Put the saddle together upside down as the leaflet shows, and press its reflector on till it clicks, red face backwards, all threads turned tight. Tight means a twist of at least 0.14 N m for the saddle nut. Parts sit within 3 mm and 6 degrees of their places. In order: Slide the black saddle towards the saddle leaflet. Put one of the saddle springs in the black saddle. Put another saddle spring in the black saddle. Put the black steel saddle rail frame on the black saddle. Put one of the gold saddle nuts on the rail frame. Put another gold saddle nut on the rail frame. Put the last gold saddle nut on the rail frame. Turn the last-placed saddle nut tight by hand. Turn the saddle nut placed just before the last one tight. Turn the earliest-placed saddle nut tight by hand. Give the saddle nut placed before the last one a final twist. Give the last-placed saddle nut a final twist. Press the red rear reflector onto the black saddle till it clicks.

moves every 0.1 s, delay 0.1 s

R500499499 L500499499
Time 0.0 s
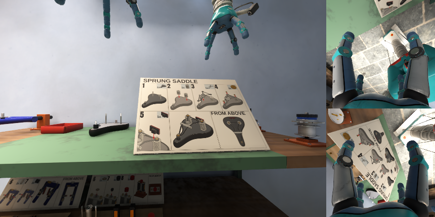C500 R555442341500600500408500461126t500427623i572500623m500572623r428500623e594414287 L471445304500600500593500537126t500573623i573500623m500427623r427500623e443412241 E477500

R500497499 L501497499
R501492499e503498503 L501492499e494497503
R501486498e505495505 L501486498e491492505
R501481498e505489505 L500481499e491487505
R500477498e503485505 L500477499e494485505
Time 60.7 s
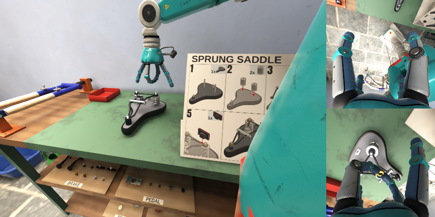C529 R490525359500600499461499408008t500489610i579500621m500511610r421500621e561453349 L439433286500600500567500574126t500573623i573500623m500427623r427500623e434411221 E451529

R462500450
R467504449
R474515455
R482526464
R491527479
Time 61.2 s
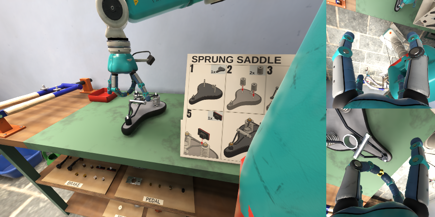C529 R471530334501600500461500408008t500489610i579500621m500511610r421500621e540454349 L439433286500600500567500574126t500573623i573500623m500427623r427500623e434411221 E451529

R498522493
R501514499
R501507500
R501502500
hold
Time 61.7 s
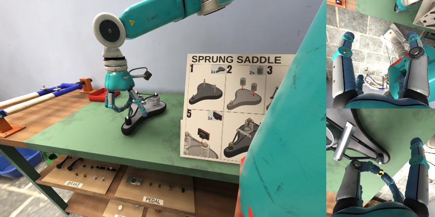C529 R470540330500600500461500408008t500489610i579500621m500511610r421500621e534460348 L439433286500600500567500574126t500573623i573500623m500427623r427500623e434411221 E451529

hold
R504505501500501500500
R506512502
R504512501500501500500
R502509500
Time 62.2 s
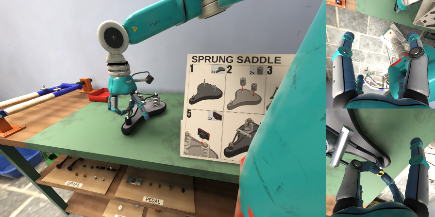C529 R471543331501600500460500408008t500489610i579500621m500511610r421500621e535462349 L439433286500600500567500574126t500573623i573500623m500427623r427500623e433411221 E451529

R501506499
R500503499
R500502500
R501503500
R501504500
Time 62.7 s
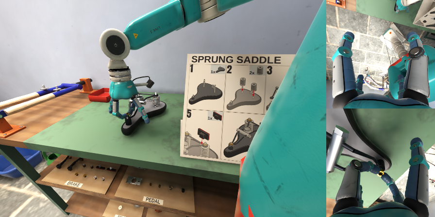C529 R471546331500600500460500408008t500489610i579500621m500511610r421500621e535464349 L439433286500600500567500574126t500573623i573500623m500427623r427500623e433411221 E451529

R501504499
hold
hold
hold
Rt500506497m500491494r501500500
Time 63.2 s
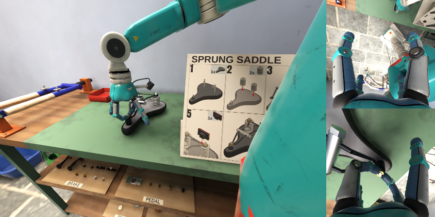C529 R471547331500600500460500408008t500489610i579500621m500511611r421500621e534465349 L439433286500600500567500574126t500573623i573500623m500427623r427500623e434411221 E451529

R501499500t500502499m500497498
R501498500t500499500m500501500r499500500
R501497500t500498500m500502500r499500500
R501492499t500496500m500503500
R501485499t500496500m500503500
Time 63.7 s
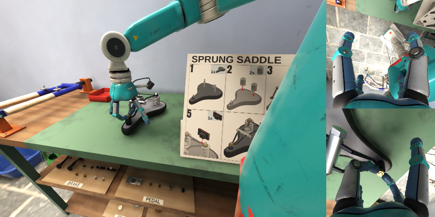C529 R471547331501600500460500408012t500488611i579500621m500513611r421500621e535465349 L439433286500600500567500574126t500573623i573500623m500427623r427500623e434411221 E451529

R500476500i503500498m500503500r497500498e503486500
R501468501500499500500t500497500i510500494m500503500r491500495e506480500
R506463507500494500500i513500491r490500494
R514462517500487500500i512500491m500502500r490500493
R526469531500482500500i507500494
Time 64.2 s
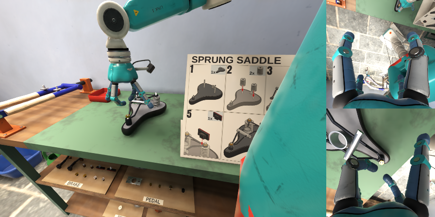C529 R473532334500600500466500406021t500483611i589500615m500517611r413500616e538457349 L439434286500600500567500574126t500573623i573500623m500427623r427500623e433411221 E451529

R538481542500480500500i507500494r496500497
R544490546500479500500r495500496
R546496545500478500500i506500495r496500497
R549499543501478500500i503500497r497500497
R551499541501479500500i503500498r497500497
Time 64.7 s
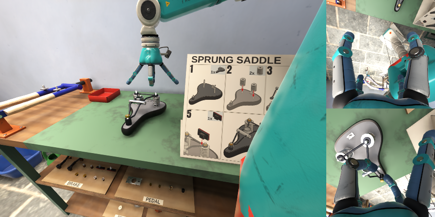C529 R495525356500600499504499400022t500483611i595500610m500518611r407500612e561452349 L439433286500600500567500574126t500573623i573500623m500427623r427500623e433411221 E451529

R554498538500479500500i501500499r497500497e539495490
R556498534500478500500e538492487
R558499529501478500500r497500497
R560500524501478500500i501500499
R562501519500478500500
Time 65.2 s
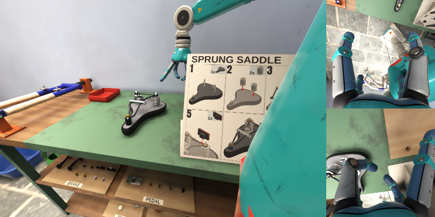C529 R525525374500600500543500410022t500483611i595500610m500518611r408500612e584450343 L439433286500600500567500574126t500573623i573500623m500427623r427500623e433411221 E451529

R563503514500479500500
R564506508501480500500
R564511504501482499500
R561518500500488499500
R557526498
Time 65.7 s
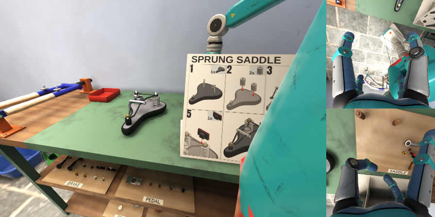C529 R559530380500600500572500431022t500483611i595500610m500518611r409500613e601446332 L439433286500600500567500574126t500573623i573500623m500427623r427500623e433411221 E451529

R548535497
R536541497
R521537497
R510527498
R503516499
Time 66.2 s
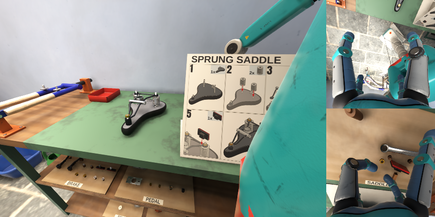C529 R579549378500600499573499432022t500483611i595500610m500518611r409500613e604448330 L439433286500600500567500574126t500573623i573500623m500427623r427500623e433411221 E451529

R501507499
R500502499
hold
hold
R501505498r495500496
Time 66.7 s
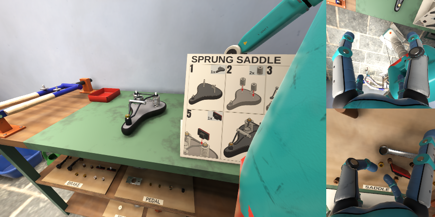C529 R579553378500600500573499432022t500483611i595500610m500518611r409500613e602450332 L439433286500600500567500574126t500573623i573500623m500427623r427500623e433411221 E451529

R502512496t500502499i501500499m500496498r496500496
R501515497t500500501m500499500r495500496
R500513499501499501500t500503499m500495498r498500498
R500511499t500506497i498500501m500492495r504500503
R500508499500500500500t500500501i503500498m500501501r499500499
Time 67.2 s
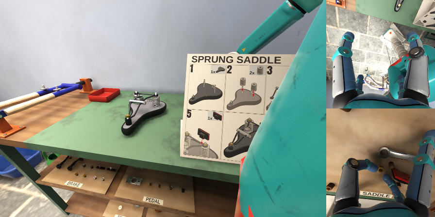C529 R579559377500600500574500432017t500484610i594500610m500515610r405500609e601452333 L439433286500600500567500574126t500573623i573500623m500427623r427500623e433411221 E451529

R501505499
R501502500t500497502i502500498
R501502500i503500497m500506505
Ri503500497m500507506
Rt500504500i503500497m500502505
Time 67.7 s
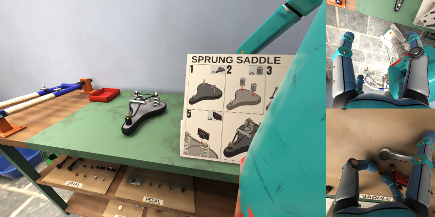C529 R579561378500600500574500432015t500484611i593500612m500513607r404500609e600453335 L439433286500600500567500574126t500573623i573500623m500427623r427500623e433411221 E451529

Rt500505500m500500504
Rt500505500i503500497m500502500
Rt500504500
Rt500504500
Rt500504501
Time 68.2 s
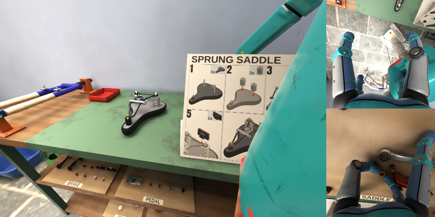C529 R579561378500600500574500432013t500490611i593500611m500516610r404500608e600454335 L439433286500600500567500574126t500573623i573500623m500427623r427500623e433411221 E451529

Rt500504501m500501501
Rt500499500
Rt500501498i502500498m500494497r502500501
Rt500504496i499500500m500490494r505500504
Rt500507495i497500503m500488493r505500504
Rt500507495i495500504m500490494r505500504
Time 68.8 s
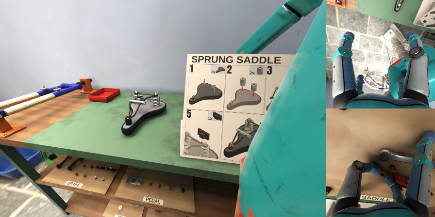C529 R579562378500600500574500432009t500492610i593500612m500515609r406500610e600454335 L439433286500600500567500574126t500573623i573500623m500427623r427500623e433411221 E451529

Rt500507495i494500504r505500504
Ri493500505m500489494r505500504
Rt500507495i494500504r505500504
Rr505500504
R500495499
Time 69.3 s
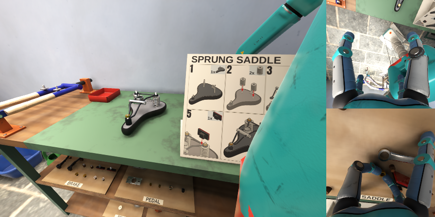C529 R580561378500600500574500432009t500493610i591500613m500515610r407500611e600454335 L439433286500600500567500574126t500573623i573500623m500427623r427500623e433411221 E451529

R500487499
R498472500500501500500i494500504r506500504
R494459500500503500500i494500504r506500504
R482450501500504500500
R469448502500505500500i494500503r506500503
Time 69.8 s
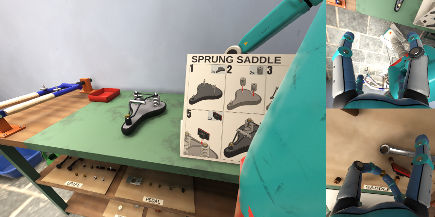C529 R578551377500600500572500431009t500493610i584500617m500515610r414500616e603448330 L439433286500600500567500574126t500573623i573500623m500427623r427500623e433411221 E451529

R456455503500505500500r506500503
R446465504499506500500i496500502m500489493r506500503
R439475504499506500500i496500502r505500503
R436482503500505501500e471507524
R435487502500505501500
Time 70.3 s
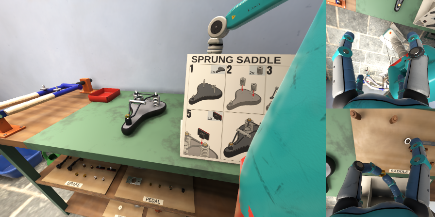C529 R553529380500600500565500424009t500493610i578500621m500515610r422500621e600447333 L439433286500600500567500574126t500573623i573500623m500427623r427500623e433411221 E451529

R435490501500506500500
R435495499500506500500
R435497498500505501500
R435498497500505501500
R435499495500506500500e444507514
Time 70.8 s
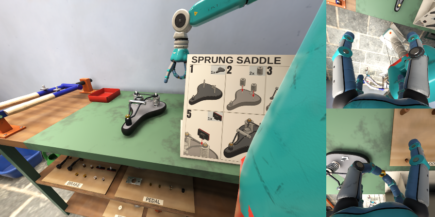C529 R517525380500600500557500418009t500493610i576500622m500515610r424500622e578452346 L439434286500600500567500574126t500573623i573500623m500427623r427500623e433411220 E451529

R434499493500506500500
R435499491500505500500
R439502489500505501500
R445506488500505501500
R460511491500504500500
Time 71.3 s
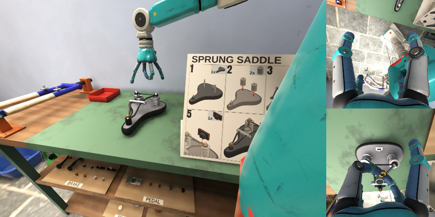C529 R482525377500600500548500412009t500493610i576500622m500515610r424500622e547457350 L439433286500600500567500574126t500573623i573500623m500427623r427500623e434411221 E451529

R477514494
R492512497501501501500
R499507499501501501500
hold
hold
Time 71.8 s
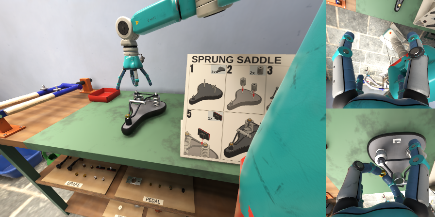C529 R469532375500600500544500410009t500493610i576500622m500515610r424500622e535462349 L439433286500600500567500574126t500573623i573500623m500427623r427500623e433411220 E451529

hold
R501499499
R501500499500499500500
R501505501500492500500
R500511503500486500500
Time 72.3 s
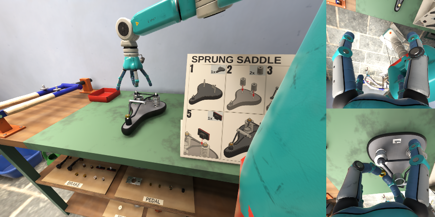C529 R469532375500600500544500410009t500493610i576500622m500515610r424500622e535462349 L439433286500600500567500574126t500573623i573500623m500427623r427500623e433411221 E451529

R500512503500490500500
R501509500
R501505499
R501503499
R501502500
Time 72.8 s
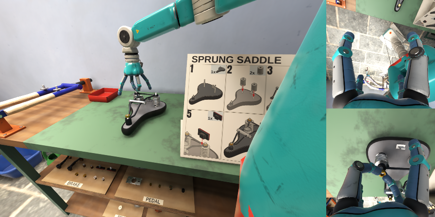C529 R469538376500600500556500417009t500493610i576500622m500515610r424500622e534466349 L439433286500600500567500574126t500573623i573500623m500427623r427500623e433411221 E451529

R501504500
R501504499
R501502499
hold
hold
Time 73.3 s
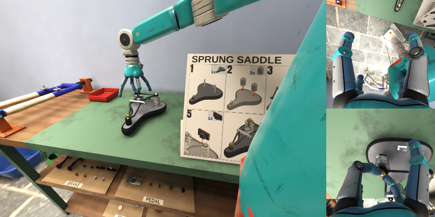C529 R469540376500600500556500417008t500493610i576500622m500514610r424500622e534467348 L439433286500600500567500574126t500573623i573500623m500427623r427500623e434411220 E451529

R501500499
R501501499
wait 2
Rt500505497m500492495
R501499499t500502499m500497499
R501498499t500499500m500501500
R501497499t500498500m500502500
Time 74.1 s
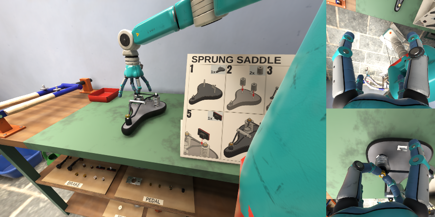C529 R469540376500600500556500417009t500493610i576500622m500515610r424500622e533467348 L439433286500600500567500574126t500573623i573500623m500427623r427500623e433411221 E451529

R501493499t500497500m500503500
R502486500t500500499m500500499
R505473505t500497499m500503500
R512465512t500493501i509500495m500501501r491500495
R530470518t500492501i513500493m500500501r488500493
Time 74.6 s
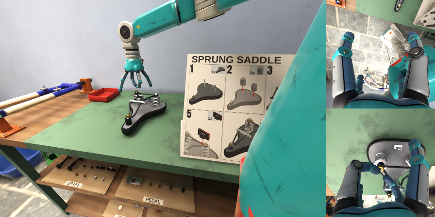C529 R471532377500600500556500417015t500489609i576500622m500517609r424500622e535464349 L439433286500600500567500574126t500573623i573500623m500427623r427500623e434411221 E451529

R548479521i516500490m500500501r488500493
R559488518m500500501r489500492
R563495513i507500494r490500493
R564498510t500500501i505500495e552489496
R564498508500501500500r495500496
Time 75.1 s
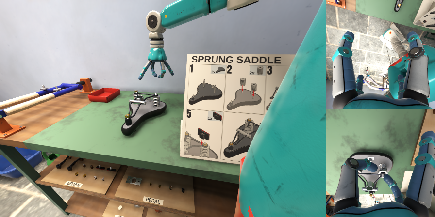C529 R499525386500600500556500417022t500482611i593500611m500518611r407500611e557457350 L439433286500600500567500574126t500573623i573500623m500427623r427500623e433411221 E451529

R564497505500502500500i503500498
R564498502500503500500i501500499
R564498501500503499500i501500500
R564498499500503499500
R564498497500504500500
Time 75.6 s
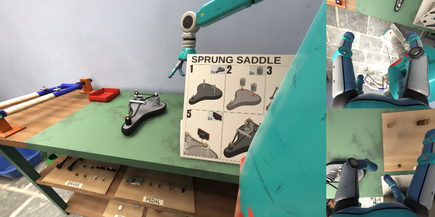C529 R534525388500600500552500415022t500482611i596500609m500518611r404500608e584452343 L439433286500600500567500574126t500573623i573500623m500427623r427500623e433411221 E451529

R564498496500504500500
R564498494500503499500
R564498491500503499500
R564499489500503500500
R563499487500503500500
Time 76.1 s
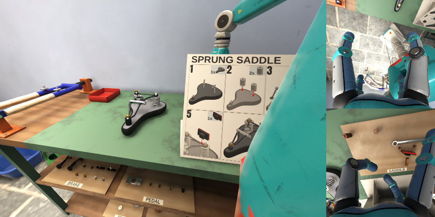C529 R569525384500600500546500411022t500482611i596500608m500518611r404500608e603445329 L439433286500600500567500574126t500573623i573500623m500427623r427500623e433411221 E451529

R562500485500503500500e522491471
R561503482500504500500e520494472
R559507479500504499500e517494474
R558511476500503499500e514494476
R554518474500503500500e510496480
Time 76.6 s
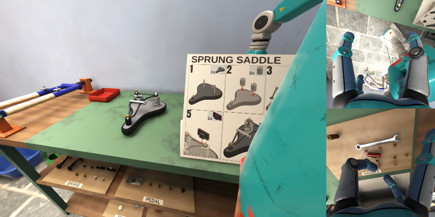C529 R602528374500600500540500408022t500482611i596500608m500518611r404500608e615440314 L439433286500600500567500574126t500573623i573500623m500427623r427500623e433412221 E451529

R550526473500503500500e507500487
R540535476500503499500e504505497
R529540480500503499500
R516535488500502500500
R507525495e491506518
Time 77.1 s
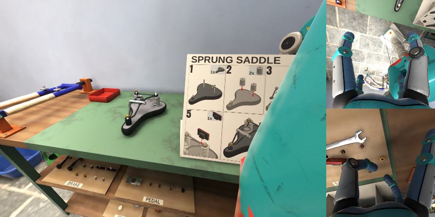C529 R623546361500600499535499406022t500482611i596500608m500518611r404500608e618441309 L439433286500600500567500574126t500573623i573500623m500427623r427500623e433411221 E451529

R502515498500501500500e491503516
R501508499
R500502500
hold
hold
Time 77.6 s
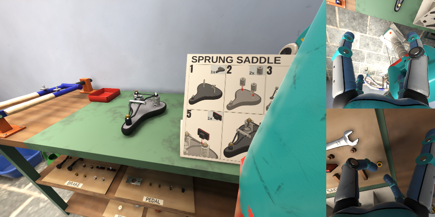C529 R624552361500600500534500406022t500482611i596500608m500518611r404500608e615443315 L439433286500600500567500574126t500573623i573500623m500427623r427500623e433411221 E451529

hold
R499502498500501500500t500502499m500498499
R497505498501502500500t500504497i498500502m500493496r502500502
R497507498501502500500t500502499i499500500m500497499r501500500e494501509
R498509499500502500500t500504498i498500502m500494497r502500502
R499512499t500498501i501500499m500502502r499500499
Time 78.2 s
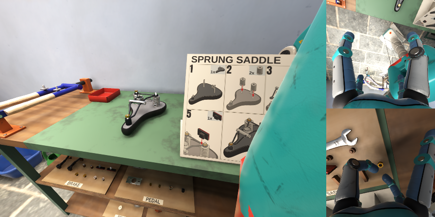C529 R623555360500600500531500405015t500485610i595500610m500514609r405500610e614443317 L439433286500600500567500574126t500573623i573500623m500427623r427500623e433411221 E451529

R500513500i503500497m500503502r497500497
R501512500i503500497r497500497
R500509499t500499501
R500506499i503500497r498500498
R500503499i503500497
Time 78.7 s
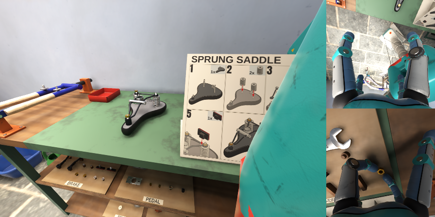C529 R623561360500600500531500405019t500483611i594500610m500516611r406500611e610447323 L439433286500600500567500574126t500573623i573500623m500427623r427500623e433411221 E451529

hold
hold
Rt500504500i502500498m500496500
Rt500505500
Rm500496500
Rt500504500m500496500
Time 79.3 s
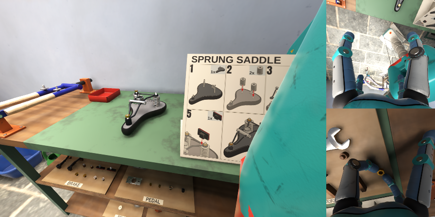C529 R623562360500600500531500405014t500486611i594500611m500514611r406500611e610447324 L439433286500600500567500574126t500573623i573500623m500427623r427500623e433411221 E451529

Rt500504500m500496500
Rt500501499m500498499
Rt500503497i501500499m500493495r500500499
Rt500506494i498500502m500489491r503500502
Ri495500504m500488492r505500504
Rt500507496i494500504r506500505
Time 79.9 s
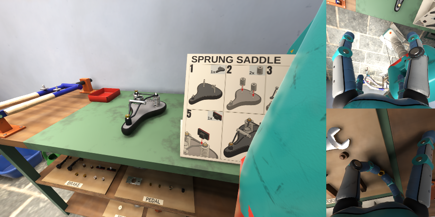C529 R623562360500600500531500405009t500489610i593500612m500511610r407500611e610447324 L439433286500600500567500574126t500573623i573500623m500427623r427500623e433411221 E451529

Ri495500504r506500505
Ri495500503r506500505
Rt500507495i494500504
Ri496500502
R502495500i496500502r506500505
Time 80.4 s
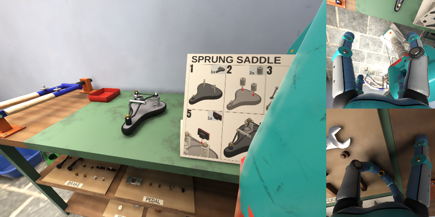C529 R623562360499600500531500405009t500490610i585500618m500511610r409500613e610447324 L439433286500600500567500574126t500573623i573500623m500427623r427500623e433411221 E451529

R502488500
R500476500500496499500i496500502
R495463501500492499500
R485453505500488500500i496500502r502500501
R474449508500484500500
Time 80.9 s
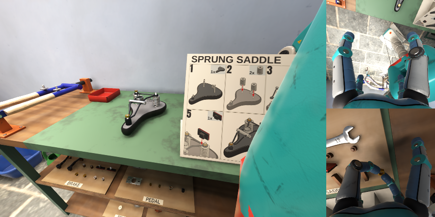C529 R622552360500600500536500407009t500490610i579500620m500511610r415500617e614442316 L439433286500600500567500574126t500573623i573500623m500427623r427500623e433411221 E451529

R462455511500482500500
R452464513500482500500i498500501r503500501
R445473515500482500500
R442480514499482500500r504500502
R439486512499482500500r505500502
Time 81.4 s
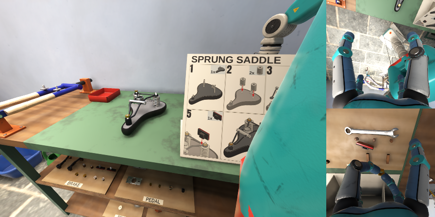C529 R600530367501600501565500424009t500490610i576500622m500511610r419500619e615435310 L439433286500600500567500574126t500573623i573500623m500427623r427500623e433411221 E451529

R438491511500482501500
R438494510500482501500
R438496509500482501500
R437498508500482501500
R437499506500482500500
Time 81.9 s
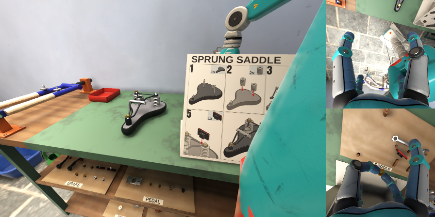C529 R566525373500600500587500450009t500490610i576500622m500511610r424500621e608441323 L439433286500600500567500574126t500573623i573500623m500427623r427500623e433411221 E451529

R437500504500482500500
R438500502500482500500
R438500500500482500500
R438499497500482501500e458516526
R437499494500482501500
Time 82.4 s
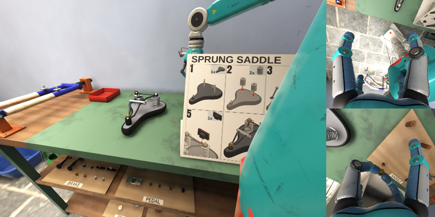C529 R532526376501600500599499483009t500490610i576500622m500511610r424500621e591452340 L439433286500600500567500574126t500573623i573500623m500427623r427500623e433411221 E451529

R439500490500482500500
R443504486500483500500
R450506484500484501500
R466511485500488501500
R482513490500492500500
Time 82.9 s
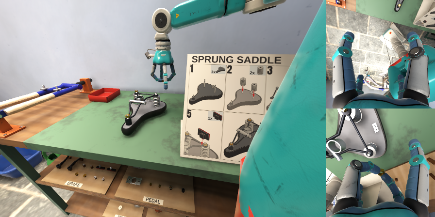C529 R500527371501600500599499516009t500490610i576500622m500511610r424500621e568460350 L439433286500600500567500574126t500573623i573500623m500427623r427500623e434411221 E451529

R494511495500495500500
R499506498
R501502499
hold
R501499499
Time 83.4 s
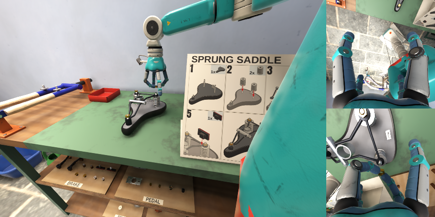C529 R495533368501600500597499525009t500490610i576500622m500511610r424500621e563463351 L439433286500600500567500574126t500573623i573500623m500427623r427500623e433411221 E451529

hold
R501500499
R499505499500499500500
R498510499
R499511499
R500509499
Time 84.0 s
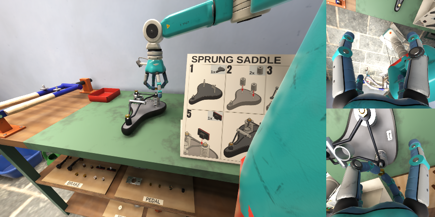C529 R494535368501600500597499525009t500490610i576500622m500511610r424500621e562465351 L439433286500600500567500574126t500573623i573500623m500427623r427500623e433411221 E451529

R501506499
R501503499
R500503500
R500503500
R501502499
